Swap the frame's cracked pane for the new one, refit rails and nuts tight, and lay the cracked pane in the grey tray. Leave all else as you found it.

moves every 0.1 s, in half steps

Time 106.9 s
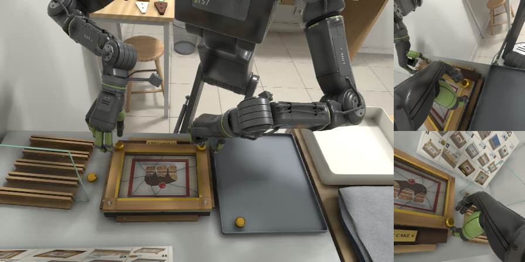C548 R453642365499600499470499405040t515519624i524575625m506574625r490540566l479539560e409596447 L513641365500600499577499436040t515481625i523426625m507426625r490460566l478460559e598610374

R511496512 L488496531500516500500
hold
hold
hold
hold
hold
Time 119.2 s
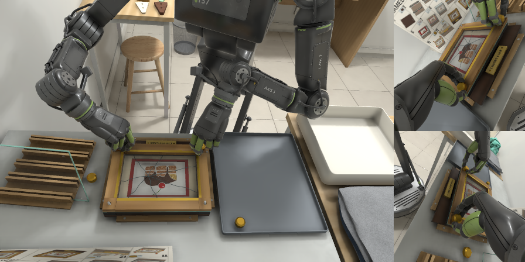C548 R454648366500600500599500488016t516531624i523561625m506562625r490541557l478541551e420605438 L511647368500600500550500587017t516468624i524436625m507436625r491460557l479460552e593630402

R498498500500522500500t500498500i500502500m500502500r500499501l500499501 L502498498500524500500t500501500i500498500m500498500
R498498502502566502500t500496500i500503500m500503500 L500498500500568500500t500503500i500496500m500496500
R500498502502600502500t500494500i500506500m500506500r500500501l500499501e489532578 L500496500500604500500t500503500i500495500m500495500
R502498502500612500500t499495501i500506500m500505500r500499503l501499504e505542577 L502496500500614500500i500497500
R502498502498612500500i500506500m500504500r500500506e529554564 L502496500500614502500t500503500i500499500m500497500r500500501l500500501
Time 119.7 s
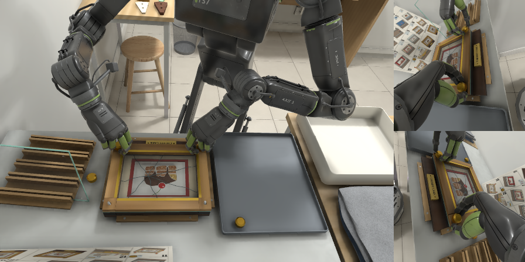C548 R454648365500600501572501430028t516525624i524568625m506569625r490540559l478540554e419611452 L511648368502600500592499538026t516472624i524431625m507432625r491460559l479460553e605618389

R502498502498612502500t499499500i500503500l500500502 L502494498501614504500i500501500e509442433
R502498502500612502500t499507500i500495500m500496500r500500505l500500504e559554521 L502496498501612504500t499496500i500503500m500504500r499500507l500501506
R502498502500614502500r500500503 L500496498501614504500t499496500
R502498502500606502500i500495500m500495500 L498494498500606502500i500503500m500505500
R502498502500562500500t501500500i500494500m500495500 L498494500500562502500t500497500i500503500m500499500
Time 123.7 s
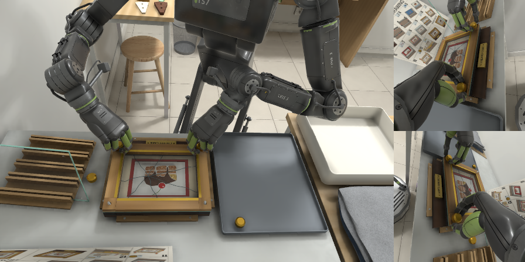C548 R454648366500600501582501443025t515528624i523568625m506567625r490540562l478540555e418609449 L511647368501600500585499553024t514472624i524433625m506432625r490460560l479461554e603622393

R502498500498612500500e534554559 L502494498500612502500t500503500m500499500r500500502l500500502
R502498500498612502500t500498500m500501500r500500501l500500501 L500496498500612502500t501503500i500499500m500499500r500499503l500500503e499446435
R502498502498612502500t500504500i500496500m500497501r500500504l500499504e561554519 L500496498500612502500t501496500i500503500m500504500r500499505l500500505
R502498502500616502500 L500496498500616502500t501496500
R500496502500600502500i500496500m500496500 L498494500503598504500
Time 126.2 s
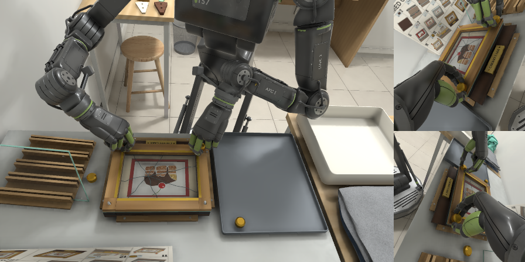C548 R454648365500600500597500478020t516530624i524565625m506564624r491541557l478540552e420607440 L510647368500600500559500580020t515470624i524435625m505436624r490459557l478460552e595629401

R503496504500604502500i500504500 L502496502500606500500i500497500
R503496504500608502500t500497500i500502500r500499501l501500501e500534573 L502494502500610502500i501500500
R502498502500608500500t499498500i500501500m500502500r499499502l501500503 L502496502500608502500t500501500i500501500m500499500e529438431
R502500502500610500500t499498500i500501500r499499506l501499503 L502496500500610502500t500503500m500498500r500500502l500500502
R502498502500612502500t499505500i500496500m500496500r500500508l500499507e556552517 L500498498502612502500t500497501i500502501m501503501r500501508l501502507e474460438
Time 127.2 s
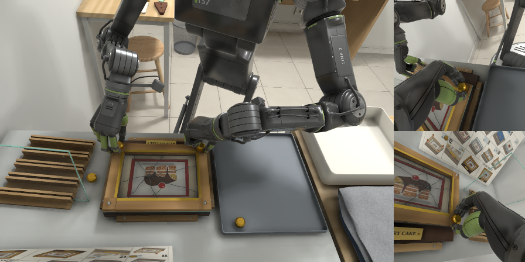C548 R454647365500600499473499404020t514527624i524562625m506563625r490540566l478539560e434625457 L511647367500600501577501436018t515469625i524435626m506436626r490460566l479461559e597609373

R501502504502398500500t501509498i499498499m500500499r500500499l501500499 L503502504500398498500t502485495i499507498m499506497r500500497l501500497e559520550
R499500504502386500500t501514496i499495498m500496497r500500497l501500497 L503500504500386500500t503485495i499508497m499507497l501500497
R498498502502388498500t501516495i499492497m500493497 L501500504500388500500i498508497r500500497l501500497
R498498500499392496500t500514496r500500497l501500497e471458457 L499500504500390500500r500500497e497554566
R498498498499392496500t499514496r499500497 L499500504500390500500l500500498
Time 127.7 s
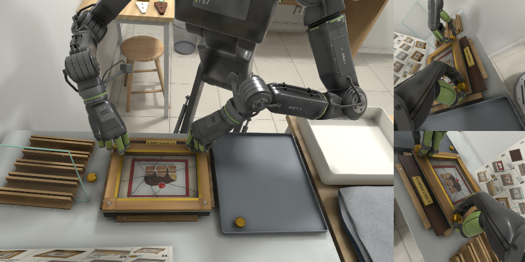C548 R454648366499600501566501425016t516531624i524562625m506563624r491540563l479539556e418611453 L511647368501600501595499531016t513467624i524435625m506438625r491460561l479461555e606617388

R500498500500386498500l500500498 L499500504498386500500i499508498r499500497l500500498
R500498500500390498500t499511497i499495498m500495498r500500498 L498500502498392500500t503489497i499506499m500504499r500500498
R500496500499432496500t500503499i500498499m500498499r501500500l501500500 L498498502500432500500t501496499i500502499m500501499r500500501l501500500
R500496500500486498500t500499500i500501500m500501500r501500502l501500501 L500498502500486500500t500501500i500499500m500499500l500500501
R502496500500546502500t500497500i500503500m500503500 L500498500498546498500t500503500i500496500m500497500
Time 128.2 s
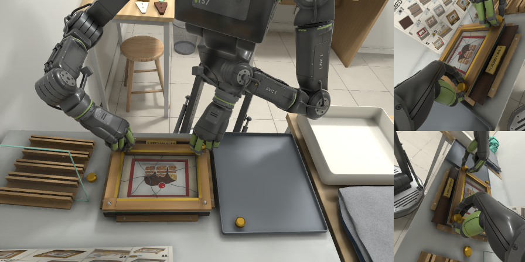C548 R454648365500600500599500485018t517530624i524563625m506564625r491540561l480539555e420605439 L511647368499600501554500584018t513469624i524435625m506437624r491460560l479461554e594629401

R502496502500594502500t499496500i500504500m500504500l500500501 L500496502498594498500t501504500i500494500m500495500l500500501
R503496504500610500500e497538580 L502496502500612500500i500496500
R503496504500612500500t500498500e523552567 L502496500500612502500t500503500i499500500
R502498502500612500500t500498500i500502500r499500502l500500502 L502496498501612504500t501503500i500501500m500498500r500500502l500500502e517440431
R502500502500612500500t499502501i499498501m500498501r499500504l500500504e552554528 L502496498500612502500t502497501i500502501m501502501r499500506l500500505
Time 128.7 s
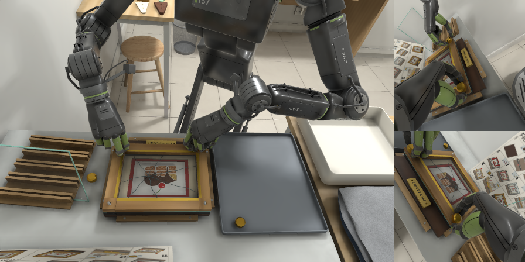C548 R454647366500600500542500409027t516526624i524568625m506568625r491540563l479539557e422616457 L511647368501600500600499502027t514474624i523431625m506432624r491460561l479461555e607613383

R502498502500614502500t499503501m500496501 L500494498500612502500i501504501m501503501
R502498502500614502500t499504500i500496500 L498496498500612502500t501495500i500505500m500504500
R502498502500578502500t500505500i500494500m500495500 L498496500502578502500t500496500i500507500m500505500
R502500502500526500500t500504499i500498499m500499499l500500499 L500496502502526502500t500496499i500503499m500501499
R500500502502462500500t501510497i499497499m500497498r500500498l500500498 L502500502500464500500t501491497i499505498m500503498r500499498l500500498
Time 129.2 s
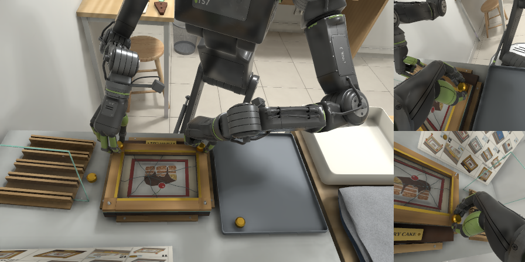C548 R454647365500600499468500405019t515529625i524563625m506564625r490540566l479539560e436626456 L511647367500600501574501433019t515469625i524435626m506436625r490460566l478461560e597607372

R501502504502412502500t502516495i499495498m499495497r500500497l500500497 L503500504500412498500t501485495i499508497m500506497r500500497l501500497e553518543
R498500502500390500500t501517494i499494498m499493497r500500497 L501500504500390498500t502484494i498509497m500507497
R498500500500386498500t500516495i499493498r500500497l501501497 L499500504500388500500t503485495i498510497r500500497l501499497e529550574
R498498498500386498500t499515496m500493498r500500497e456450464 L501498504500388500500r500500497
R498498498500388498500r500500497l501501498 L500498502500386500500m499506498r500500497l501500498e477568580
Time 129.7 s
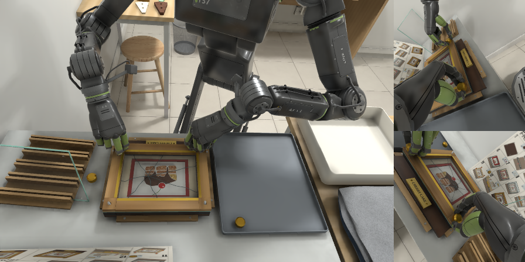C548 R454648366499600501559501419016t517532624i523563625m506563624r490540562l479540555e420614455 L511647368500600501598499521016t513467624i524436625m506436624r490460562l479460556e606617388

R500498498499386496500r500500497l500500498 L498500502500386500500t504485495r500500497l500500498
R500500498499384496500t498514495l500500498 L498500502500384500500t504485496i499508498
R500498498500412498500t499507498i500497499m500497499r500500499l500500499 L500500500500412498500t502493498i499504499m500503499r500500499
Rt500499500i500501500m500501500r500500502l500500501 L500498500t499500500i500499500m501499500r500500502l500500501
R502498500500522500500t500497500i500502500m500502500r500500502 L500498500498524498500t500502500i500497500m501497500r500500502
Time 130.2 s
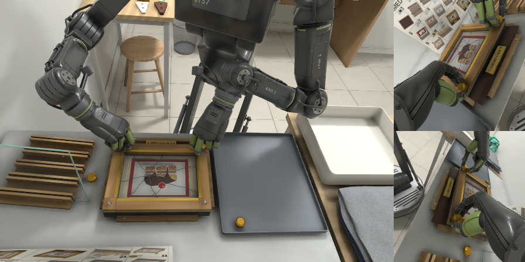C548 R454648365500600500599500486018t518531624i524564625m506564625r490540560l479540554e420606439 L511647368500600501552499586018t514469624i524435625m506437624r490460560l478460554e592631403

R502498502500578500500t499495500i500504500m500504500 L502498502498580500500t500504500i500495500m500495500
R503496504502606500500t499494500i500505500m500505500r500500502l500500502 L502496502498606500500m500495500
R503496504500608500500t498495500i500505500r500500503e502534571 L502494500500610502500i500498500m500498500
R502496502500606502500i500502500r500501503 L502496500500608502500t500503500m500499501r500500502l501500502
R502498502500606500500r500500502l500500502 L502496500500606502500t501503500e501450435
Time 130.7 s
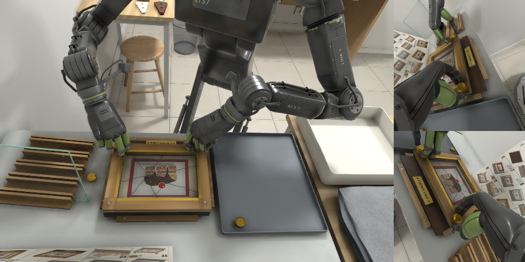C548 R454647366499600501552501415031t516524624i524570625m506570625r491540563l478540556e419614456 L511647368501600500599499513027t514473624i524431625m506432624r490460562l478460555e606615386

R502498502500608500500t499505500i500492500m500496500r500500503l501499503e553550518 L500496498500608502500t501496500i500505500m500503501r500500504l501501504
R502500502500614502500i500496500 L498496498500614502500t501496500m500504500l500501503
R502498502500602502500i500495500m500496500 L498494500500602502500t501496500i500505500m500505500
R502498502500558502500t500504500i500496500m500496500l500500501 L500496500500556502500t500497500i499500500m500505500l500500501
R500500502500500502500t500499500i500496500m500496500 L500498502500500500500i500499500m500499500
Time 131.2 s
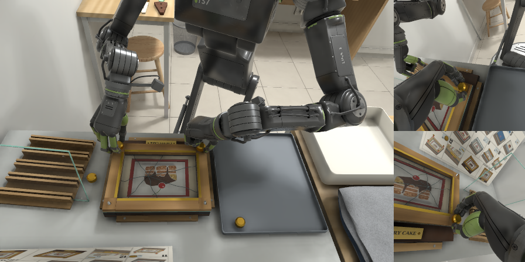C548 R454647365500600500468500405021t515528624i524563625m506565625r491540566l479539559e435625456 L511646367500600500574500433020t515470624i524434626m506436625r490460566l479461559e596608373

R500502502502440502500t501501500i499500500m501500500 L503500504502442498500i499503499m500501499
R500502502502402500500t501508498i499498499m500499499r500500498l500500499 L503502504502402500500t501494498i499507498m500504498r500499498l500499498e557522550
R498500502502390498500t501515496i499495498m500496498r500500497l500500497 L501500504500390500500t502492497i499507498m500506498r500500497l501500497
R498498502500390498500t501517495i499492498m500494498 L501498504500390500500t502490497i499507499m500506498r500500497l501499497
R498498500499392496500t500515495i499490497m500493497r500500497l501500497 L500498502500392500500t503488497m500506498r500500497l501499497e503550565
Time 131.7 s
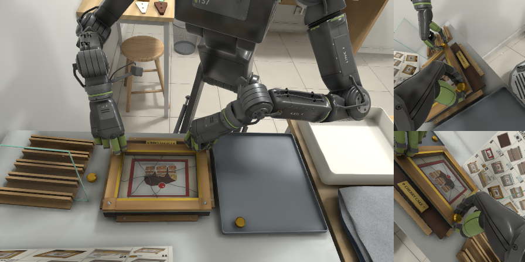C548 R454648366499600501538501407017t516531624i523564625m506563624r491540564l479539558e419614456 L511647368501600501600499497017t514469623i523436625m506436625r490460563l479461557e607614384

R500498500500392498500m500494498r500500497 L500500502500392500500t503486496i499508498m500507498r500500497
R500498500500388498500l501501498e505470424 L500500502498388500500r500500497l500500498
R500498500500388498500r499500497l500500498 L500500502498388498500r500500497l500500498
R500496500500422498500 L500500502500420498500l500500498
R500496500502466498500t499515496r500501497l500500498 L500498502500466500500
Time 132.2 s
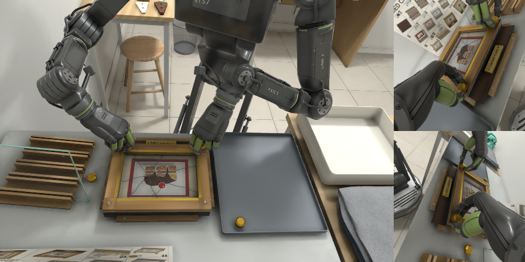C548 R454648365500600500599500485016t516531624i524563625m506562624r490540560l479540554e420605439 L511647368499600501553500585016t514469624i524437625m507438625r490460559l479460553e593630402

Lt503485495r500499498l500499498
Lt503487496i499506498m499505498
Rr499501498l500501499 L500500502t502490497i499504498m499503498
Lr499499499l500499499
Li499505499
Rr500502499l500501499 L500502500r500498499
hold
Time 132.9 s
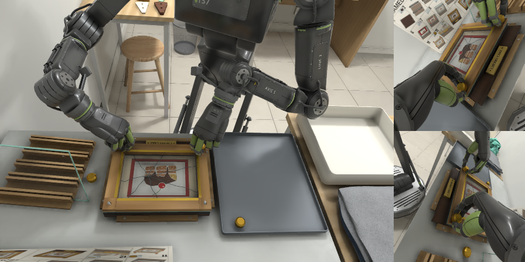C548 R454648365500600501599500489016t515531624i524563625m506562625r490543556l478542551e420605438 L511647368499600500550500587017t515469624i523436625m506437624r490457556l478458551e593630402

Rt499512496 Lt503489497i499506499m500504499
Rt499509498i499492498m500496499 Lt503487496i499506498m500505499
Lt503485496i499507498
Rt499506499i499495499m500497499 Lt502491498i500504499m500503499
R500498502500502500500t500501500i500499500m500499500 L500500500500502498500t500499500i500501500m500500499
R500498502500522500500t500499500i500502500m500502500 L500500500500522498500t500502500i500498500m500498500
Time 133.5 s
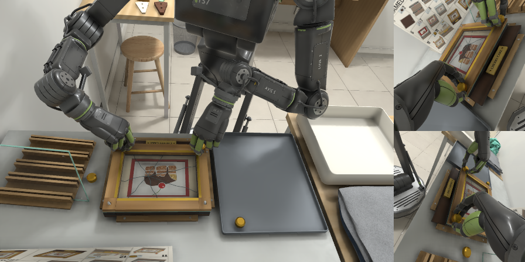C548 R454648365500600501599500489018t515530625i524563626m507563625r490543556l478542551e420605438 L511647368499600500550500586017t515469624i524437625m506438624r490457556l478458551e592630402

R500496502500566502500t500497500i500504500m500504500 L500500500500566500500t500503500i500496500m500496500
R501496504500602502500t500495499i499506499m500506499r500499501l500499501 L502498502500602502500t500504500i500495500m500495500
R503496506500612502500t500495500m500505500r500499502e504542581 L504496501500614502500m500497500
R503498504500612500500r500498506l501498505e527554564 L504496501500614502500
R502500502498612500500r500499504l501499504 L502496498500610502500i500498500
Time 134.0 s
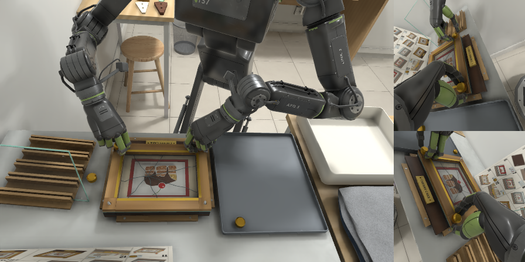C548 R454647366500600501556501417030t515524624i523570625m507569625r490541559l478540553e420614455 L511647368501600500599499517027t514474624i524431625m506433624r490457556l478458551e607615385

R502500502500614502500t500506500i500494500m500496500r500499508l501499507e556554524 L499496496500612502500t501495500i500504500m500503501r500503510l501503509e475460438
R502498502500616502500i500491501 L500496498500616502500
R502498502500606502500t500506500i500496500m500495500 L498494500500606502500i500505500m500504500
R502498502500562502500t500504500i500496500m500495500r500500501 L498494500500562502500t500497500i500505500m500504500
R502500502500508502500t501501499i500498499m500498500 L500498502500506502500i500502499m500501499
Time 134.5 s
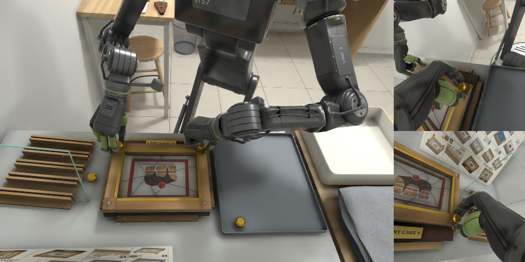C548 R454647365501600500468500405020t514529625i524564625m507564625r490540566l479539560e436626456 L510647367500600500574500433019t515470624i524434626m506437625r490460566l479461559e596608372

R502502502502446502500t502507498i500495499m499499499r500500499l500500499 L503502504500446500500t501492497i499505498m500503498r500499498l500500498
R500502502502402500500t502514496i499493498m499497498r500500497l500500497 L503502504500402498500t501485495i499507497m500505497r500500497
R498500502500386498500t502518494i499491497m500494497 L501500504500388500500t502485495m500506498r500500497l501500497e549534562
R498498502500386498500t501516495m500495498r500500497l501500497 L501498504500388502500t503486496i499507498m500506498r500500497e522558579
R498498500500388498500t500515495i498490497m500495498r500500497 L501498504500388500500r500500497l501499498
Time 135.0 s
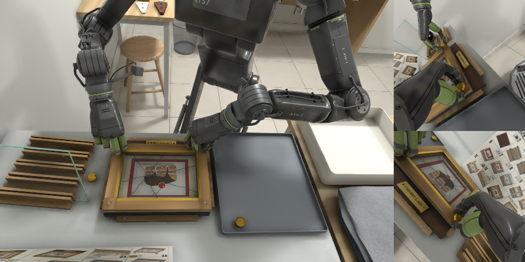C548 R454647366499600501546501411016t516531624i524563625m506563624r490540563l479539557e420615456 L511647368500600500600500506016t513468623i524436624m506438624r490460562l479461556e606615385

R498498500499388496500r500500497l501501498e486462440 L499500504500386500500t504486496r500500497l500500498
R498498500499384496500r500500497l500500498 L498500502500384500500r500500497l500500498
R500498500500388498500t500511497i498492498m500496499 L498500502500386500500t504489497i499505499m500505499l500500498
R500498500500428498500t500504499i500497499m500498499r500500501l500499500 L498500502500426500500t501496499i500502500m500502500r500500501l500499500
R500496500500480498500t500499500i500501500m500501500l500500501 L498498502500480500500t499500500i500499500m500499500l500500501
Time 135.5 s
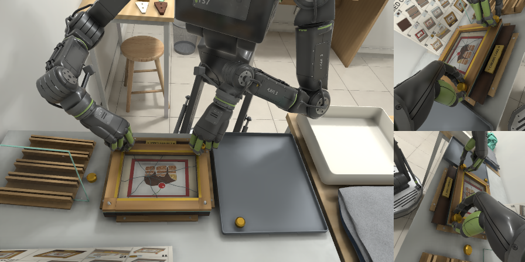C548 R454648365500600500599500485017t516531624i524564626m506563624r490540560l479539554e420606439 L511647368499600501553500585016t514469624i524436625m506438624r491460559l479460554e593630403

R502496502502540500500t500497500i500503500m500503500 L500498502498542498500t500502500i500497500m500496500
R502496502502590502500t499495500i500504500m500505500 L500498502498590500500t500503500i500495500m500495500
R501496504500610502500 L502496500500610500500l501500501
R503498504498610500500i500503500m500502500r500500501l500500501e520550569 L502494500500612502500i500499500e546434424
R502498502500610500500t500498501m500501501r500500502l500500502e547560550 L502494500500612502500t501502500m500499500r500500501l500500501
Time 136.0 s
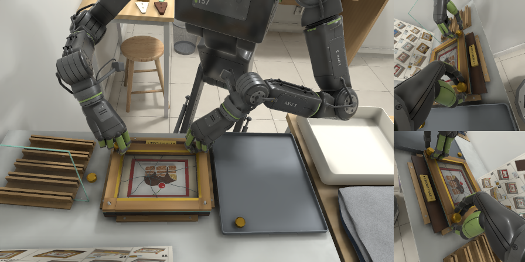C548 R454647366500600500562500422027t515526624i524569626m506568624r490540562l479539555e420613454 L511647368501600500597499526025t513472624i524431625m506433624r491460561l479460555e605618388

R504500501500612500500t500501501i499496500m500500501r500500504l500500504 L502496498500612502500t502499501i499501501m500501501r499500506l500501504e491452434
R502498502500614502500t500505501i499494500m500496501 L499496496500612502500t502496501i500503501m500503501
R502500502500616502500t500506500i500494500 L498496498500614502500i500504500l500500503
R502498502500582502500t500506500i500495500m500495500 L498496500501582504500t500496500i500506500m500505500
Rt500504499i500498499m500499499 Lt500496498i499503499m500502499
